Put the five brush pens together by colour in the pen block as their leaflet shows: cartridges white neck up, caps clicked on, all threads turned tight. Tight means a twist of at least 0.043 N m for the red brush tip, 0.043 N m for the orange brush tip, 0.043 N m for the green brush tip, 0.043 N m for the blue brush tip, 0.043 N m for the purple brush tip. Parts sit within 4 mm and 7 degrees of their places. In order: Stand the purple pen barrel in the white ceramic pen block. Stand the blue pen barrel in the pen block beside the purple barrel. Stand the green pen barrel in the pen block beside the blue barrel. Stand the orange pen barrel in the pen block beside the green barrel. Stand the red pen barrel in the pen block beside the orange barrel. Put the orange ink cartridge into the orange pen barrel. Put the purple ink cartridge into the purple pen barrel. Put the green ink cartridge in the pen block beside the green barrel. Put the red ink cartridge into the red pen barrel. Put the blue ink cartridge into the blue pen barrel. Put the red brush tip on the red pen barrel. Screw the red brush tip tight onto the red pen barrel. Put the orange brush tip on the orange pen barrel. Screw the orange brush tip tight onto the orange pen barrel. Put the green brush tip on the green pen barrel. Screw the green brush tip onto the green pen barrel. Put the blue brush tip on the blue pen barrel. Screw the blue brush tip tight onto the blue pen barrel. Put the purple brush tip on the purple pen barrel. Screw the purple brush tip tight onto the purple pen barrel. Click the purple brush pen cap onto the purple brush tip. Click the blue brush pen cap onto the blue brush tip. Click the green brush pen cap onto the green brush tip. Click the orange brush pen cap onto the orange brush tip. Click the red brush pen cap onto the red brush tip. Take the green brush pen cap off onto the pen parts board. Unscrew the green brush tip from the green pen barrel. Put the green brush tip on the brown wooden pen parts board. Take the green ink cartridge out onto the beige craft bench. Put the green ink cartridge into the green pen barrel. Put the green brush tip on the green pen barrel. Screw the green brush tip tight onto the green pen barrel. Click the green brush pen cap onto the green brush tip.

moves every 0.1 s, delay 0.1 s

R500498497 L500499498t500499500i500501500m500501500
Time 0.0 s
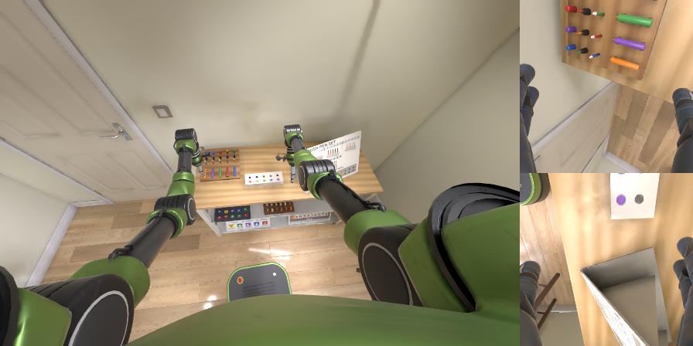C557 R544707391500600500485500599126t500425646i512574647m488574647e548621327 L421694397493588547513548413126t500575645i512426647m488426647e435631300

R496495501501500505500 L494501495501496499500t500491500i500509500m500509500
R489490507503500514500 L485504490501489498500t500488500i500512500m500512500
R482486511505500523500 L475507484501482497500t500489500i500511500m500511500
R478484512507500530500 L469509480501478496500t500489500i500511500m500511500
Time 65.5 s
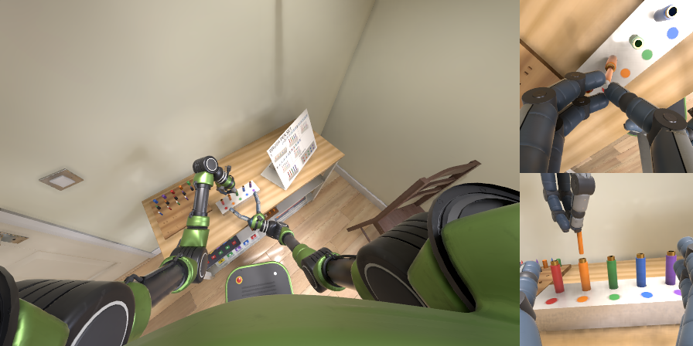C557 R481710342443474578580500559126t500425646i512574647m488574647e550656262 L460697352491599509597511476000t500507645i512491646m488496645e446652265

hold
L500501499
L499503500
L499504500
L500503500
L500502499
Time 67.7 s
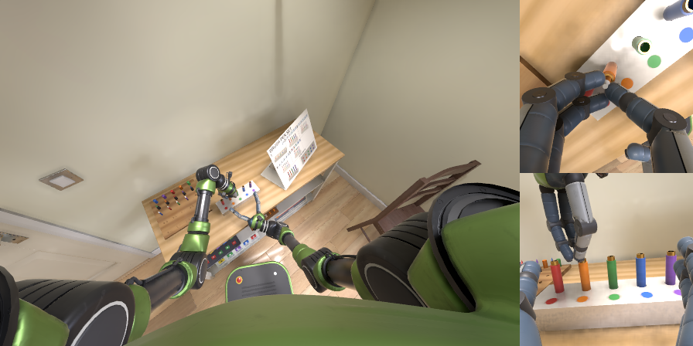C557 R481710342443474578580500559126t500425646i512574647m488574647e550656262 L460708351490599513596513477000t500507645i512490647m488496645e446653261

Lt500503499i500497499m500496500
Lt500504499i500496499m500495500
Lt500510500i500492500m500490501
Li500495501
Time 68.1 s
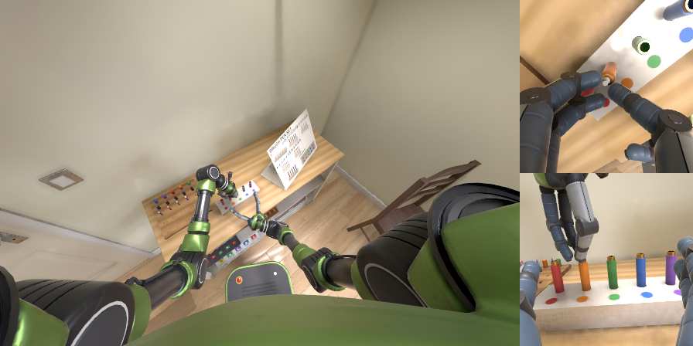C557 R481710342443474578580500559126t500425646i512574647m488574647e550656262 L460708351490599513596513477003t500510645i512487646m488492645e446653261

Lm500493502
Lm500496501
L500498499t500502501i500499500m500497501
L500491499t500501500
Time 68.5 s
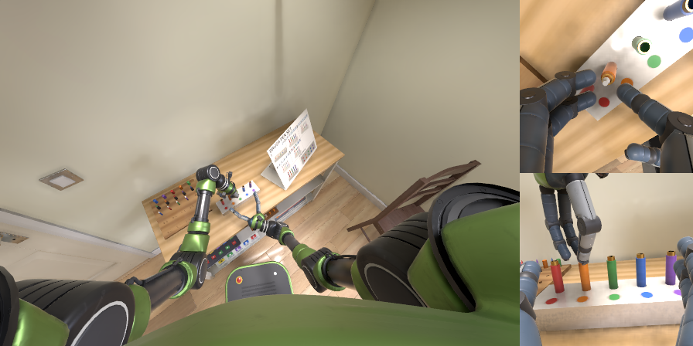C557 R481710342443474578580500559126t500425646i512574647m488574647e550656262 L460708351490599513596513477019t500519645i512482647m488483646e446653262

L497483499t500501500m500498500
L487479500500498500500
L474481501499496499500
L459489501499491499500
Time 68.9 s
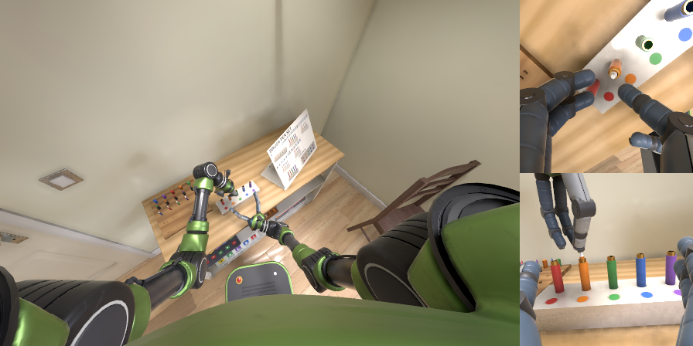C557 R481710342443474578580500559126t500425646i512574647m488574647e550656262 L457703351490599513597513478022t500520645i512481647m488481647e445653262

L449497501499487499500
L441503501498482499500
L438505502498478498500
L436507502498476498500
